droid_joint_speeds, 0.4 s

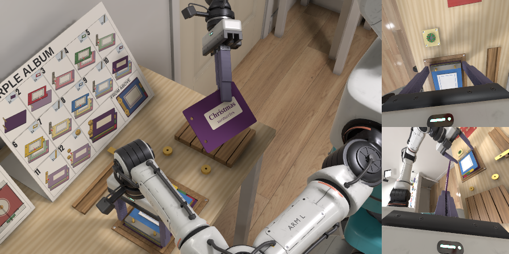R joints 99 7 -98 66 -19 72 -12, 385 161 1024, -56 67 -49, 54 -15 -83, 3. L joints 112 84 -113 104 92 -89 -67, 388 468 861, 0 0 -100, 100 6 0, 109. Torso joints 291. Base. Camera -36 867 1915, 37 -51 -77, -80 -59 0

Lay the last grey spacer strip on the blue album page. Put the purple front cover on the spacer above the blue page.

[-0.04, 0.00, 0.01, -0.02, 0.03, -0.01, 0.02, 1.00, 0.03, 0.00, 0.04, 0.02, 0.02, -0.07, 0.02, 0.03, 0.000, 0.000, 0.000, 0.000]
